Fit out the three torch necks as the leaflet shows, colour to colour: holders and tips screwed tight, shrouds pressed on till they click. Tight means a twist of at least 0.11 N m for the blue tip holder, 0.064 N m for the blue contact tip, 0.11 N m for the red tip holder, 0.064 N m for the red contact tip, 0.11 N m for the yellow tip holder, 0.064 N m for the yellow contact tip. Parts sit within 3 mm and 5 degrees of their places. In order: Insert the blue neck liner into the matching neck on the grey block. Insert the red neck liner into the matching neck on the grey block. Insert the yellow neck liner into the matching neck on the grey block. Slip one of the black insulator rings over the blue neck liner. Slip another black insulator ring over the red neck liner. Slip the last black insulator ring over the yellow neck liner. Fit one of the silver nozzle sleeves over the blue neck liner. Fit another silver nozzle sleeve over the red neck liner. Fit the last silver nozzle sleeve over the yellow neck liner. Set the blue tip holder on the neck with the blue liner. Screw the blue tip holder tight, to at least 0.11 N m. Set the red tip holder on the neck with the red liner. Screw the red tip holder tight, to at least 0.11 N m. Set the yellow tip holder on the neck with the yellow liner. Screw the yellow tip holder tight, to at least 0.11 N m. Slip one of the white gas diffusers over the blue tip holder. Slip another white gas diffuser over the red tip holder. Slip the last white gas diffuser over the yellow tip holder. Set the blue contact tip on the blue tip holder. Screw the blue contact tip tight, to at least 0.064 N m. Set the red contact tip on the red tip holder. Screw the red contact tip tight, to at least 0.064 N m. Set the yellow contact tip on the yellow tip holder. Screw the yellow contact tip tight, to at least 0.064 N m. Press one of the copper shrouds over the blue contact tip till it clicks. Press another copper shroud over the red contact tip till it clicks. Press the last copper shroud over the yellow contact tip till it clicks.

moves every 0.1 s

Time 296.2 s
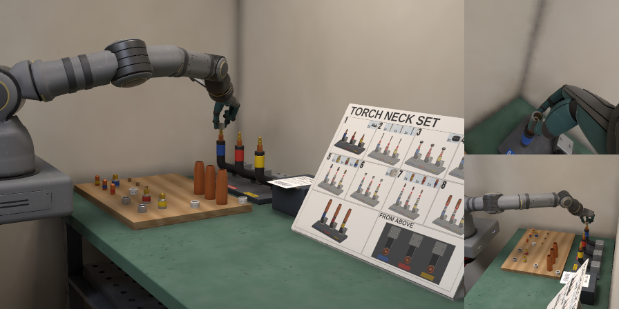C511 R491561671474590534576497565009t513523605i513551606m505537555e444516570

R500507500
R500507500
R500506499
R500506499
R500505499
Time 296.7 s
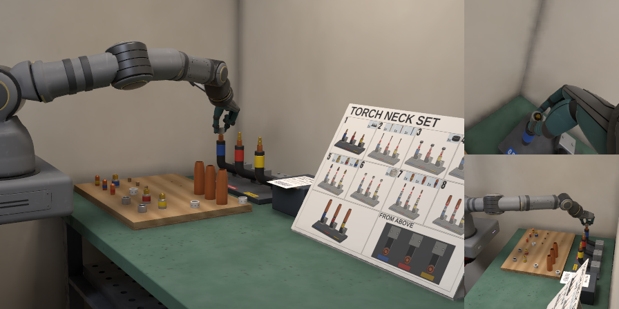C511 R491564671474590534576497565009t513523605i513551606m505537555e444517570

R500505499
hold
R500503499
R500503500
R500503500
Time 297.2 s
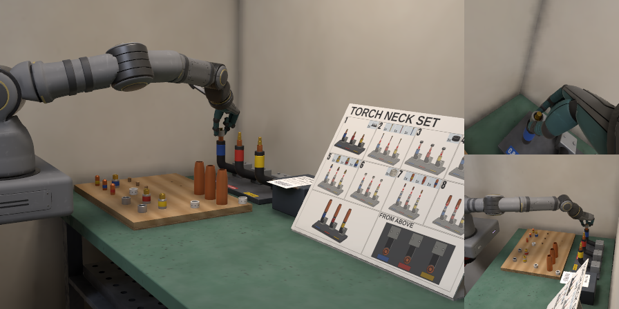C511 R491566671474590534576497565009t513523605i513552606m505537555e444518569

R500504500
R500505499
R500506499
R500506499
R500505499
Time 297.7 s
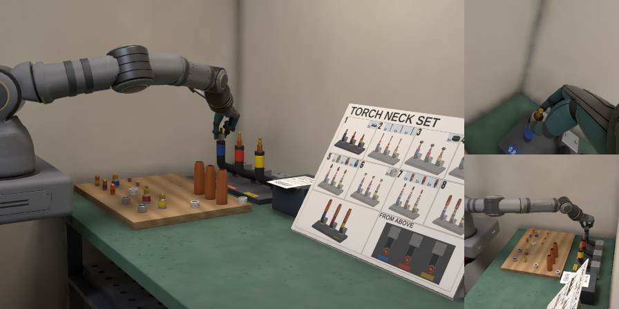C511 R491568671474590534576497565009t513523605i513552606m505537555e445519570

R500504500
hold
R500501500
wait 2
Rt500504499i500497499m500500501
R500499499t500501500i500499500m500500501
R500498499t500499500i500501500m500500499
R500496499t500498500i500501500m500500499
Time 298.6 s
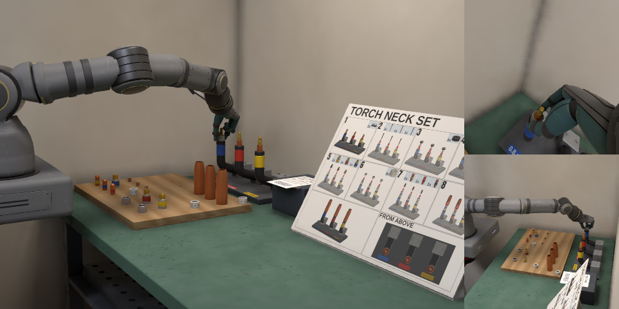C511 R491569671474590534576497565010t513522605i513553606m505537556e445519570

R500490500t500497500i500502500
R500481500t500497500i500503500
R500467499500500499500t500493500i500509500m500500502
R499455496498500498500i500510500m500500504
R497447487496500497500t500496500m500500503
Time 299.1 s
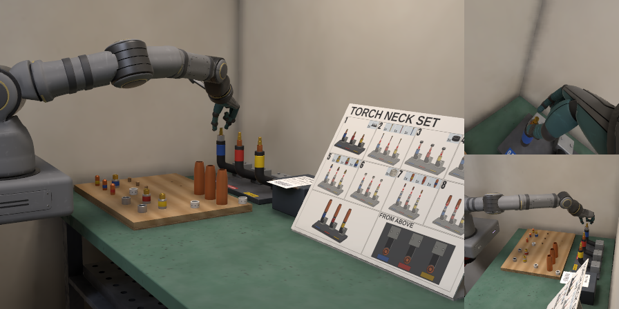C511 R491562671474590534576497565018t513517605i513558606m505537555e444515569

R495444476494500496500i500503500m500500505e492461483
R492446465492500494500m500500504
R490450457491500493500m500500504
R488456451490500493500
R488460448490500493500
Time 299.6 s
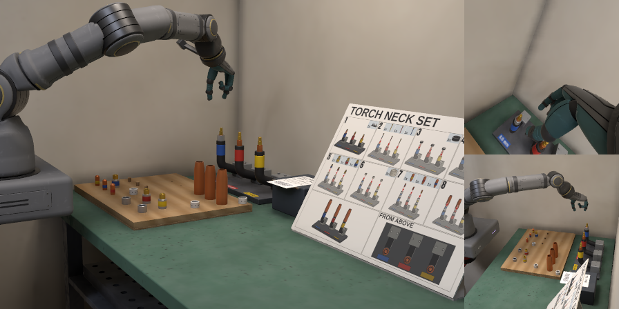C511 R488538657483596524576497565023t513515605i513564606m505537562e439498558

R487464446490500493500
R487466444489500493500
R486469442489500493500
R486472441489500493500
R486475440490500494500
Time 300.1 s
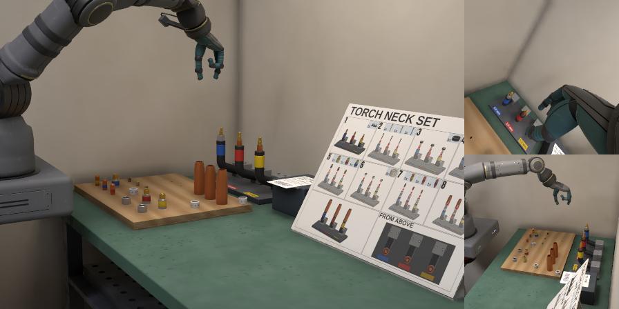C511 R482524633494599510576498565023t513515605i513563606m505537562e428484541

R486478439491500495500
R487483439493500496500
R488488443
R490497455497500499500e477500467
R494503468e484502476
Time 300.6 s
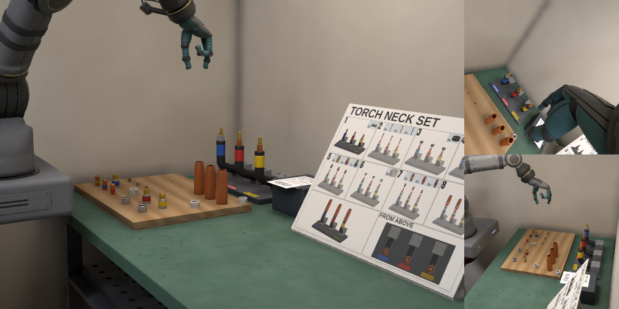C511 R477517608500600501576499565023t513515605i513563606m505537562e416480524

R497505483
hold
hold
hold
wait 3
R501501501500501500500
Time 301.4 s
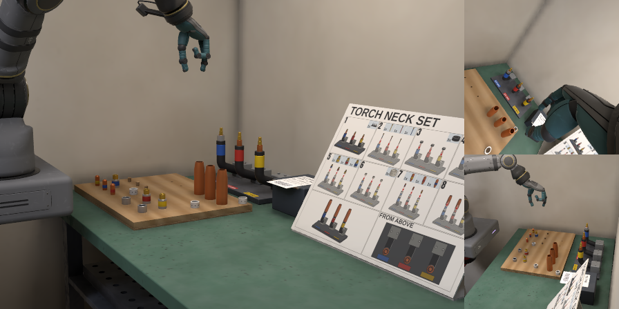C511 R476519604500600500576500565023t513515605i513563606m505537562e413480521

R501503502499503499500
R501504503498506498500e500497505
R501505505497509497500e501496508
R501506507497512496500e501495510
R502506509497515494500e499493514
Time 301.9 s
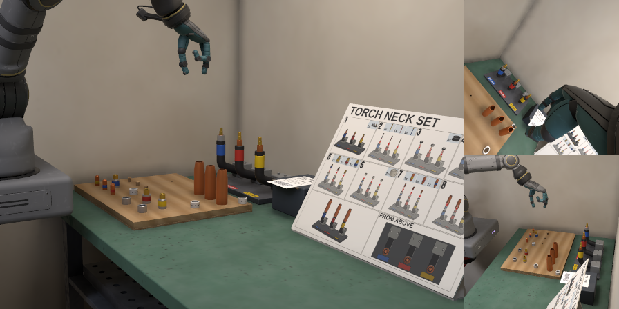C511 R476520606503600497581500558023t513515605i513563606m505537562e413479524

R503506511498517492500e498491517
R503504514499518489500e497490520
R503502518502519486500e495488523
R501501523504518482500e493487526
R498500529507516479500e489486530
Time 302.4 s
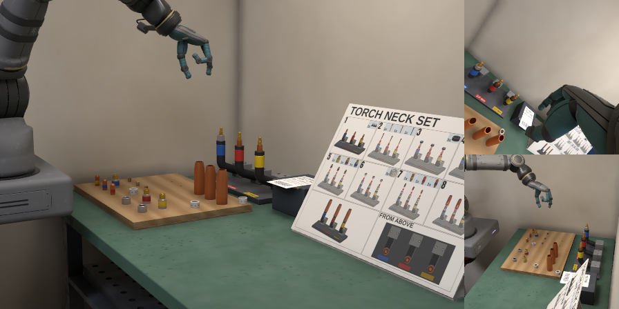C511 R478522612518598494593485535023t513515605i513563606m505537562e412474532

R492501537510511477500e484484536
R484506545512505477500e474482543
R474515548512497480500e463481548
R467522543510492486500e451483548
R464523531507489492500e441487542
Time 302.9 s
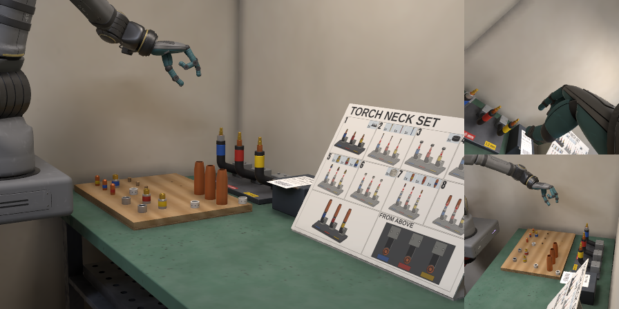C511 R471526630546588506585454525023t513515605i513563606m505537562e401467550

R466516520507488496500e434492533
R470500515510486498500e431498521
R476481515515484501500e438502507
R483464518516480505500e455503495
R492457516514478508500
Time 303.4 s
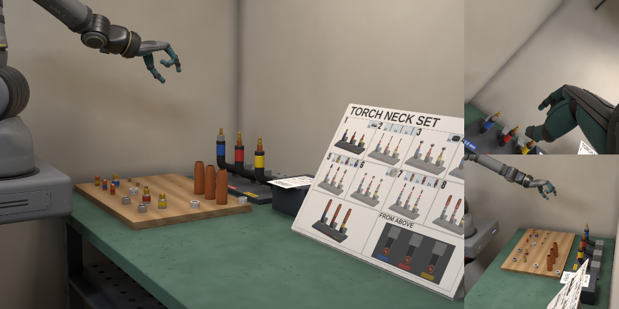C511 R458523641543584534576446536023t513515605i513563606m505537562e375466559

R502460510508478510500
R511470498501481512500e510497487
R519482485494485513500e518497489
R524493472488490514500e521497491
R527502461484495513500e520498493
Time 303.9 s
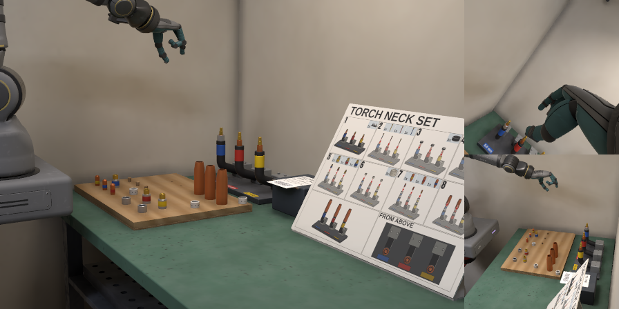C511 R462513637518591538574462555023t513515605i513563606m505537562e377465553

R528508453482500513500e518499496
R528511448481504512500e516500497
R526511446481507511500e514500498
R523510448481509509500e512500499
R519507453483509507500
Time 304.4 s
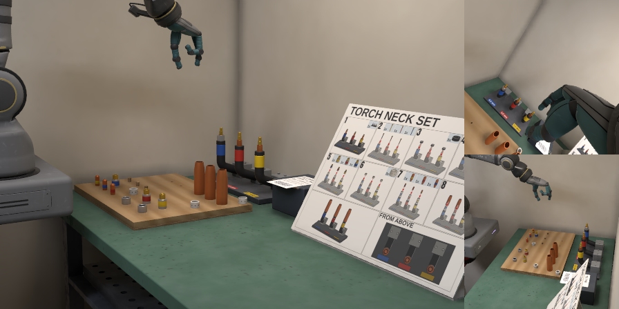C511 R473518615504599512582490556023t513515605i513563606m505537562e384465552

R515505461486509505500
R511503471490507504500
R508502481494505502500
hold
hold
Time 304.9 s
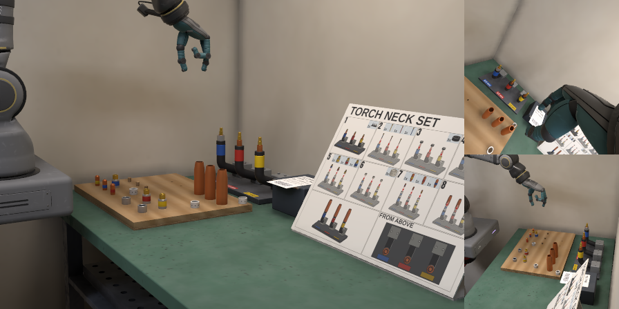C511 R476519604500600501587499550023t513515605i513563606m505537562e386465552

hold
hold
R498501498501499501500i500501500
R494505495502499502500
R489518489505498504500
R484532485508497506500
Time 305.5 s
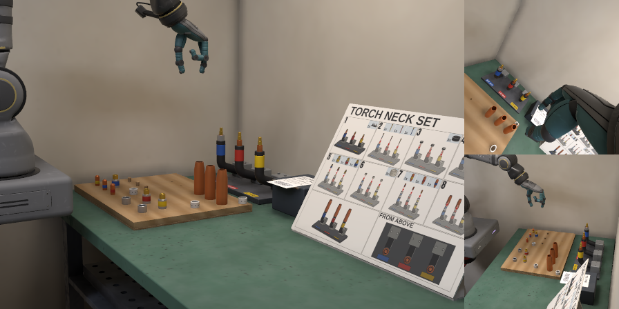C511 R475520603499600502586500550023t513515605i513564606m505537562e384465551

R480546481511496509500
R478553480514495510500
R477557479515494512500
R477558479516494513500
R478559479517494513500
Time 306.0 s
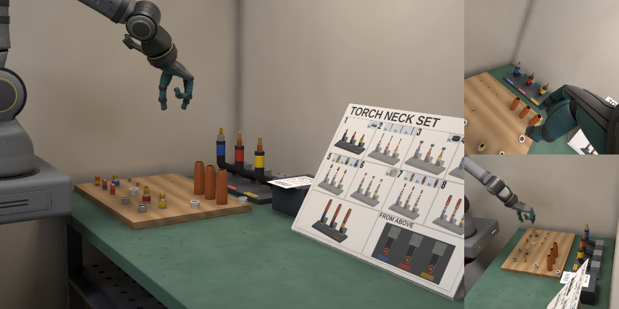C511 R464543595483596521582502557023t513515605i513564606m505537562e384465549

R479559480517494513500
R480559481517494512500
R481560481516495511500e559514522
R482560482516495510500
R482561482514496509500
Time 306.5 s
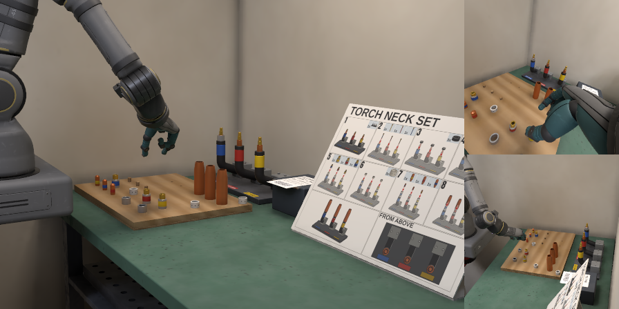C511 R455565589465585539577502564023t513515605i513564606m505537562e405469556

R484560484510497507500
R485556487506498505500
R489546492
R494534496
R498519498
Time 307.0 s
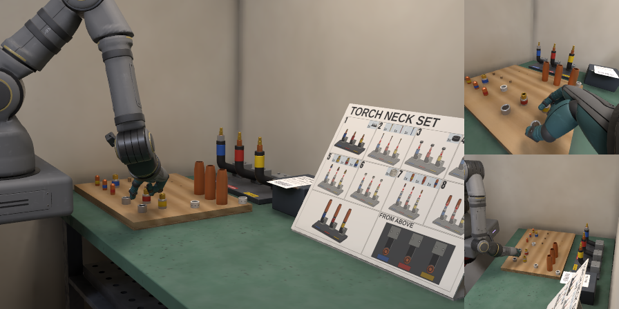C511 R449589583457576548574500567023t513515605i513564606m505537562e428483559

R500509499
hold
hold
hold
R501505501t500503500i500495500
R501511501t500506500i500493500
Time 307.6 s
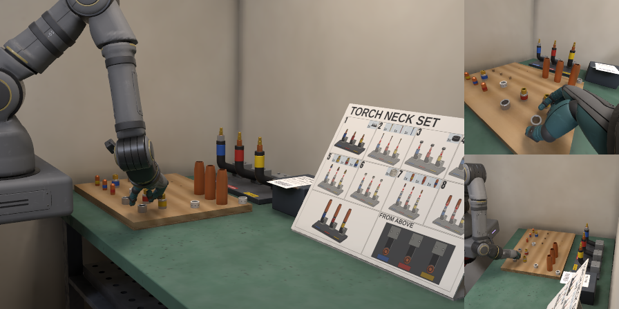C511 R448592583457577547574501567023t513515605i513564606m505537562e430485559

R501513501
R500510500t500505500i500493500
R500506500t500505500i500493500
R500503500500500499500t499505500i500493500
Rt500505500i501492500
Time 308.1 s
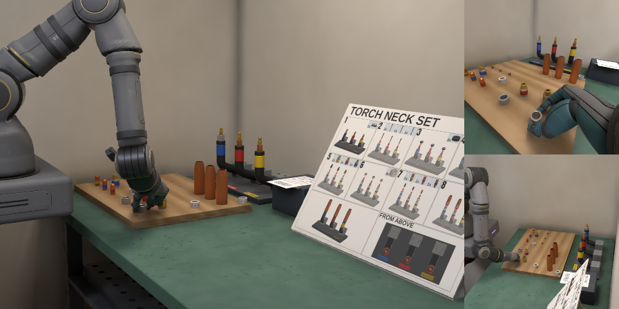C511 R449596583457577548574501567011t513522605i513554606m505537562e433488560

R500500500t500501500i500496499
Rt500505498i501492497m500500499
Rt500510497i501489496m500500497
hold
Rt500507498i501494498m500500497
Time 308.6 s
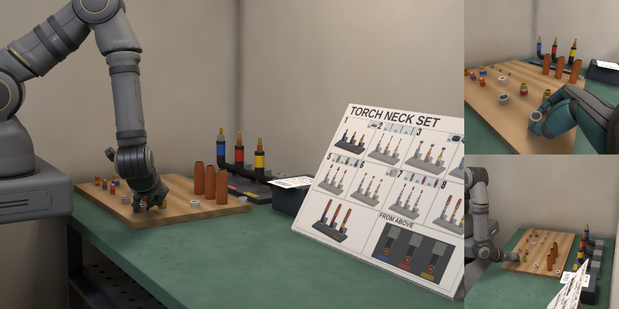C511 R449596583457577548574500567009t513523605i513551606m506537561e432488560

Rt500505499i501495499m500500497
hold
Rm500500497
hold
hold
hold
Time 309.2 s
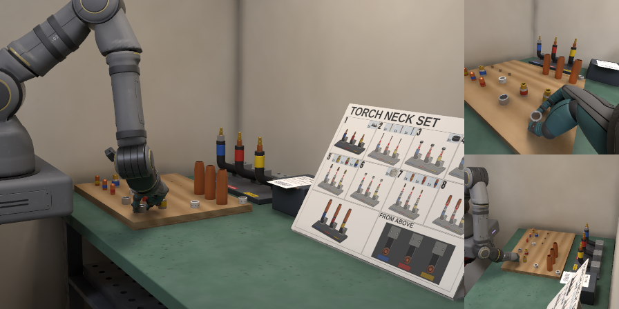C511 R449596583457577547574500567009t513522604i513552606m506537556e432488560

R500492500
R501482501
R504466505
R509454511
R516447520t501506499i501494498
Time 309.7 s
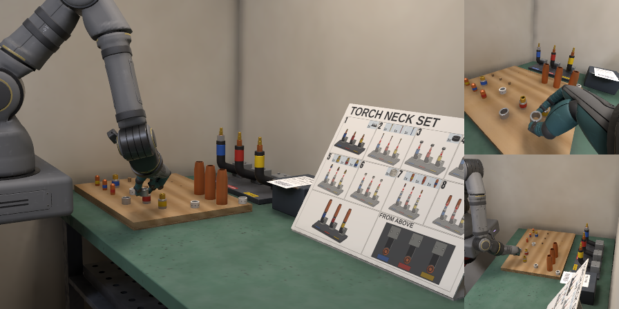C511 R450584585457577547574500567009t513522604i513552606m506537556e425481559

R523447528501500501500t501507498i501493497
R529451535501501501500t501509498i501492497m500500499
R534456540t501510497i501491497m500500498
R536461544t501511497i501490497
R538464546t501509498i501491498m500501498
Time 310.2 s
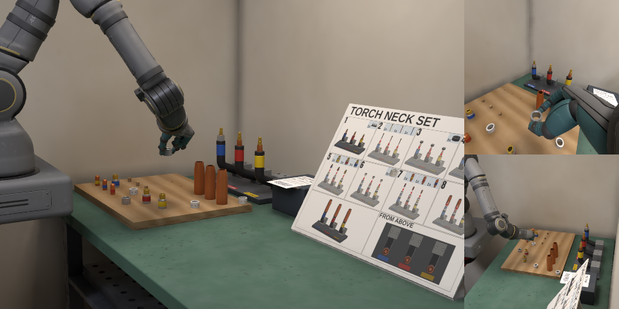C511 R463565601457577548575501566008t513523604i513552605m506537554e413473561

R539468548500501500500t501507499i501492498
R540471549t501508498i501491497
R540475550501502499500t502510498i502490497
R541477550501502499500t502511497i502489496
R541480551e518520524
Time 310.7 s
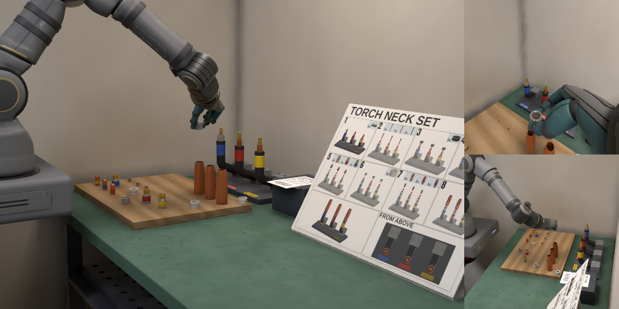C511 R480553622458577548576501565009t514523604i513551605m506538553e416476567

R543483552t501511497
R543489553
R543494553
R541504550
R537513545
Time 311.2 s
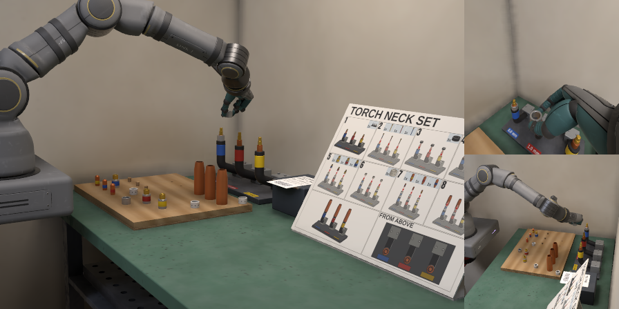C511 R498550644458577548576501565009t514523604i513551605m506538553e427490578

R526522531501502499500
R515525518
R506521506
R503515501t500510497i501491497
R502508499500500500500t500506499i501494499
